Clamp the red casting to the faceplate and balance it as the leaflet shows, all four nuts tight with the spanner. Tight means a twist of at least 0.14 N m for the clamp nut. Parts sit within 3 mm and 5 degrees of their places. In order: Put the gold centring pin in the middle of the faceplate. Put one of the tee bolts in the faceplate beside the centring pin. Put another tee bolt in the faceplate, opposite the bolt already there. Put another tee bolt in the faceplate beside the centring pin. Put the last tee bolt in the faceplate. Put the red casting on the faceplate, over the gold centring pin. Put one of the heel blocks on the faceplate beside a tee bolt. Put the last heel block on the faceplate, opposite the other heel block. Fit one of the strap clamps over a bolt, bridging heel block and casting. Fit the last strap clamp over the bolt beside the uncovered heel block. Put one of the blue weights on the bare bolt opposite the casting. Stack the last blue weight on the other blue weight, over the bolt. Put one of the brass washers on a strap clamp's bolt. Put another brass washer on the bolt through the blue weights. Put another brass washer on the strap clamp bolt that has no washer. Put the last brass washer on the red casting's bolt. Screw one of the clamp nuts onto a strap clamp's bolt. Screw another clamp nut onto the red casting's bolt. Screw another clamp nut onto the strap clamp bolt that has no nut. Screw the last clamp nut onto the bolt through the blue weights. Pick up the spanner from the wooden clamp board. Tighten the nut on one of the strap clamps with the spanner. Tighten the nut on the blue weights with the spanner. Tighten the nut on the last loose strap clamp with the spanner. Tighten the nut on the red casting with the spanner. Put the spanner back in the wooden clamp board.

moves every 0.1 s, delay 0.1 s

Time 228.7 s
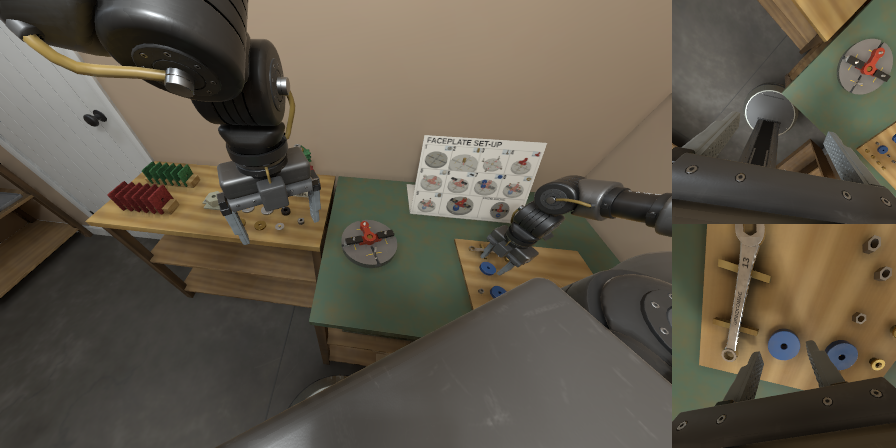C549 R627658343500600500538500408056e647555295 L478573311500600500592500540110e428482273

hold
hold
hold
hold
R498500501
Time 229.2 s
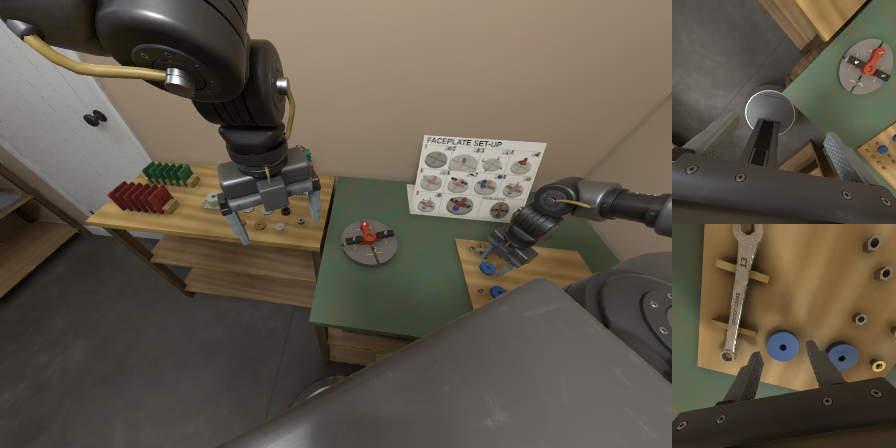C549 R627658343500600500538500408056e647555295 L478573311500600500592500540110e428482273

hold
hold
hold
R500506500
R500513500
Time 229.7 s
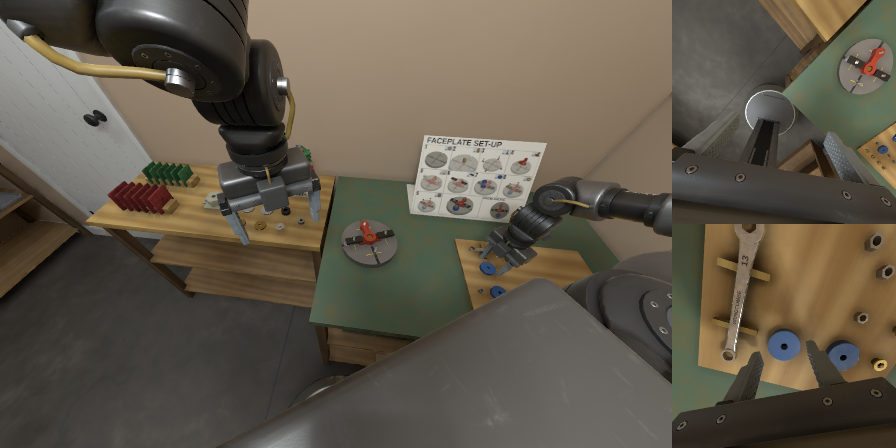C549 R627658343500600500538500408056e647555296 L478573311500600500592500540110e429482273

R500515499
R500513499
R500507500
hold
hold
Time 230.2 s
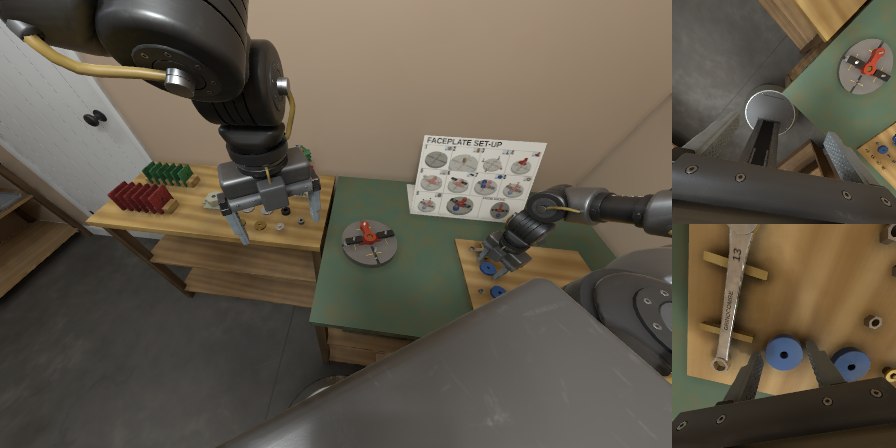C549 R627664343500600500538500408056e645556299 L478573311500600500592500540110e429482273

R500500500500500500460
R500500500500500500460
R500500500500500500460
R500500499500500500460
R500499499500500500490
R500499499500500500490
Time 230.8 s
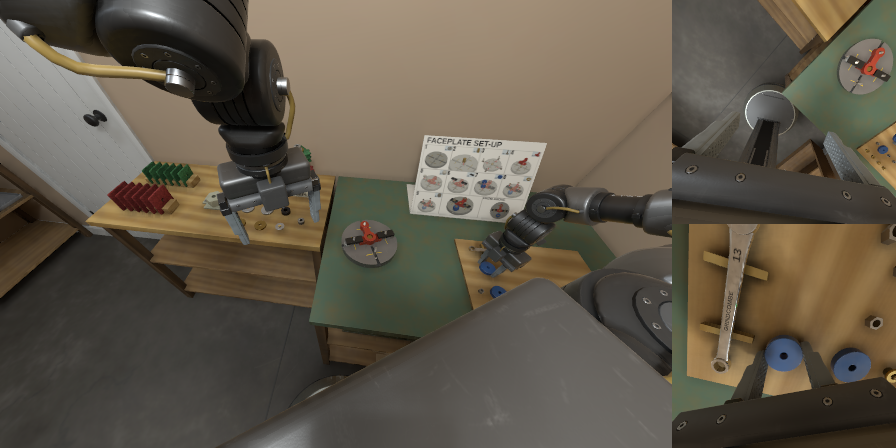C549 R627664343500600500538500408044e645556299 L478573311500600500592500540110e429482273

R500500500500500500490
hold
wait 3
R499497500
R499492501
R499483501
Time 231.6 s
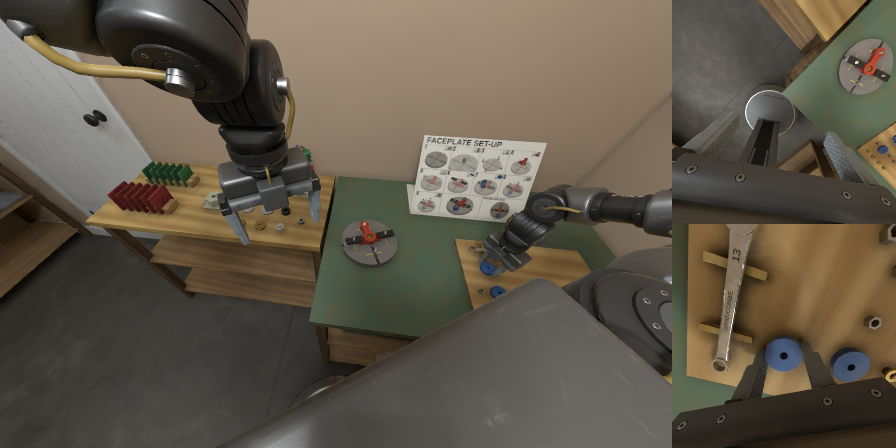C549 R627664343500600500538500408044e645555299 L478573311500600500592500540110e428482273

R497476500500499500500
R492470500500497500500
R486468502500496500500
R475470503500494500500
R464476505500492500500
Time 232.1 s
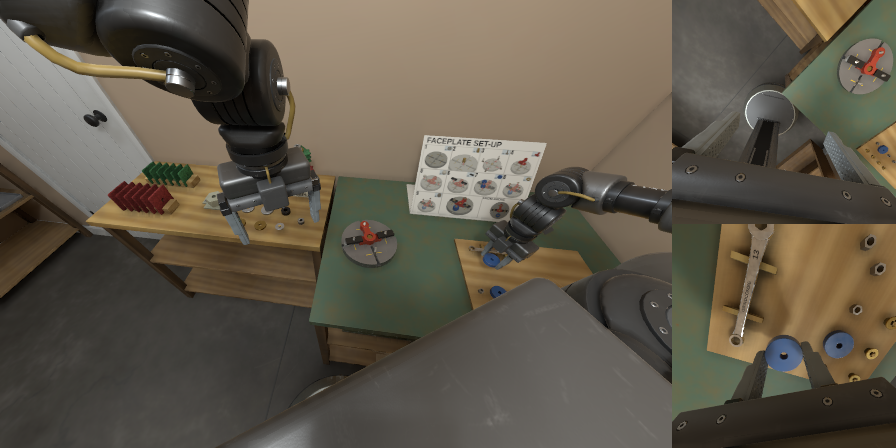C549 R623651344500600500542500409044e647555295 L478573311500600500592500540110e428482274

R453484507500489500500
R447492508499488500500
R443497508499487500500
R441499508500486500500
R441500508500486501500
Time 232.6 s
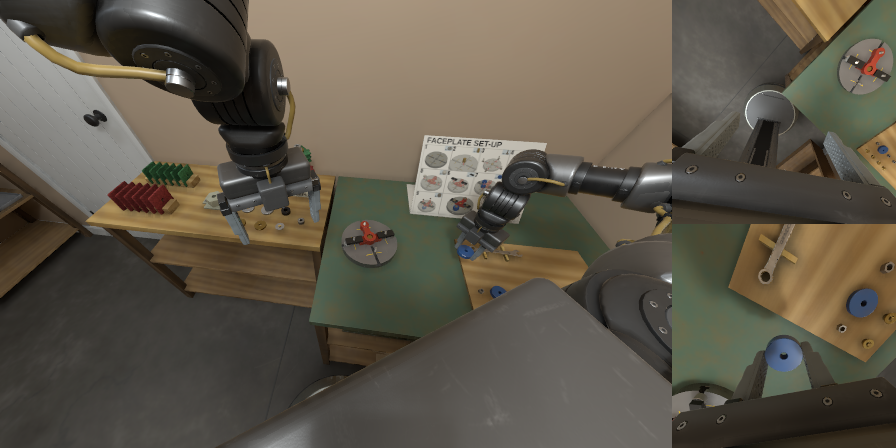C549 R599645347500600500558500419044e641553308 L478573311500600500592500540110e429482273

R441500508500486501500
R442499508500487500500
R441499509500487500500
R442499508500487500500
R441499508500486500500e452498538
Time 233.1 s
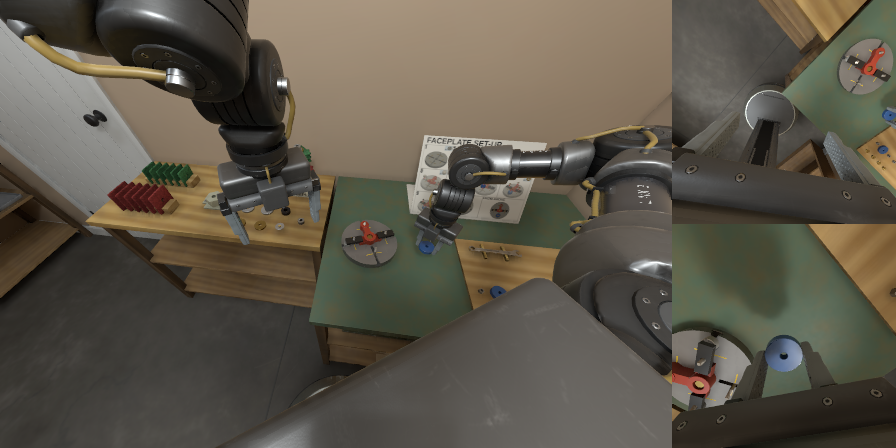C549 R572645351500600500574500433044e623553330 L478573311500600500592500540110e429482273

R442499508500486500500e448496536
R442499509500486501500
R445500508500487501500
R452503507500488500500
R467509504500491500500
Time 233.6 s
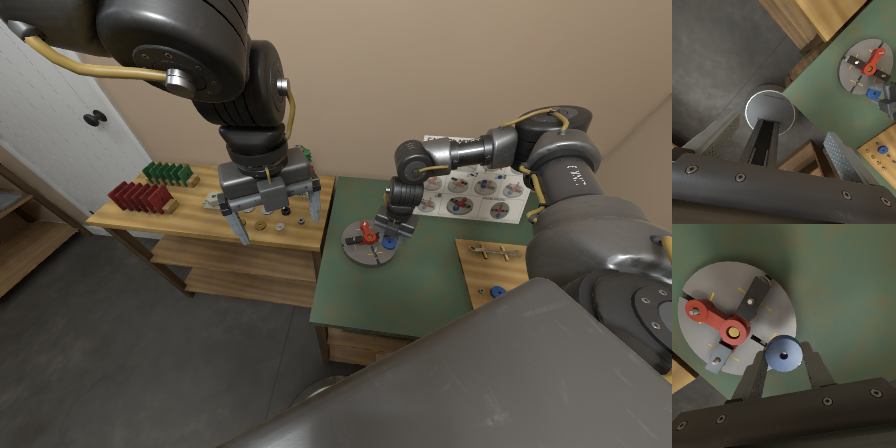C549 R542646356500600500589500454044e599552347 L478573311500600500592500540110e429482273

R482514502
R494511500
hold
hold
R500499500500499500500
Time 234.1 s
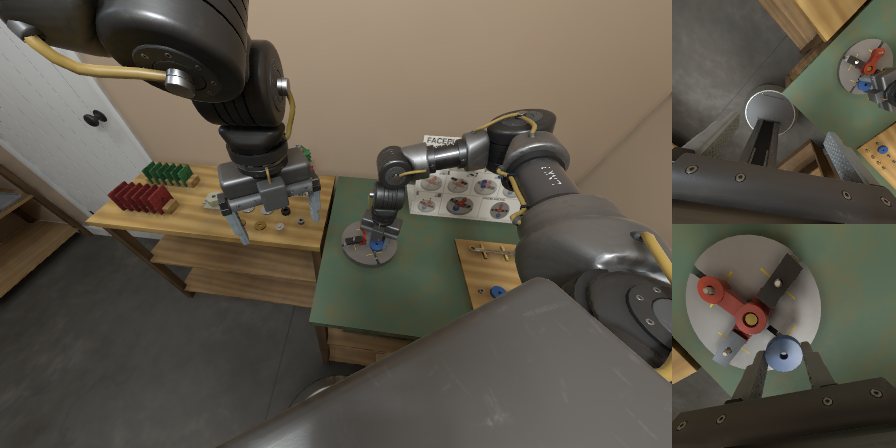C549 R534650357500600500591500459044e589555350 L478573311500600500592500540110e428482273

hold
hold
hold
hold
hold
R501499499
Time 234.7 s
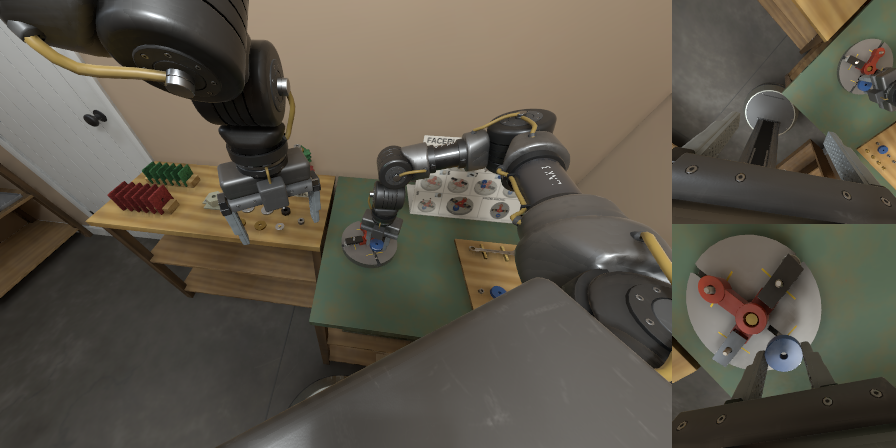C549 R535650357500600500592500460044e589555350 L478573311500600500592500540110e428482273

hold
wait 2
R500500499
R500501499
R500503499
R500503500
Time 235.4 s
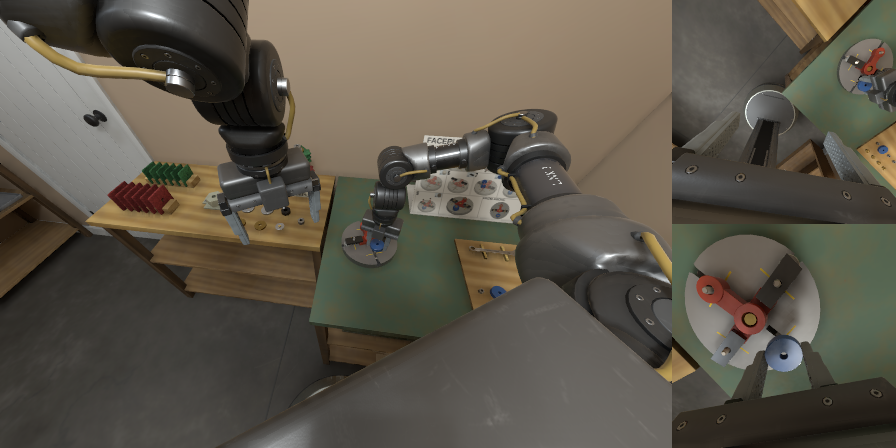C549 R535650356500600500592500460044e589555350 L478573311500600500592500540110e429482273

R500503500501500500500
R500503500
R500503499
R500503500
R500503500
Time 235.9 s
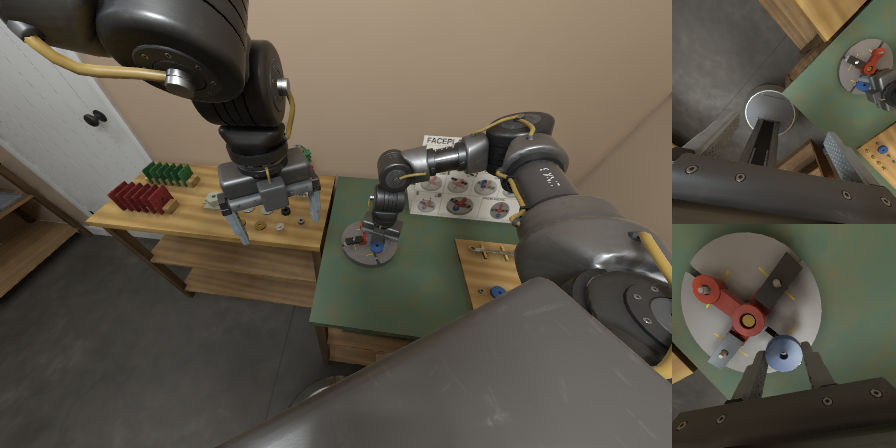C549 R535652356500600500592500460044e589557350 L478573311500600500592500540110e429482273

R500504500
R500505499
R500505499
R500505500
R500505500
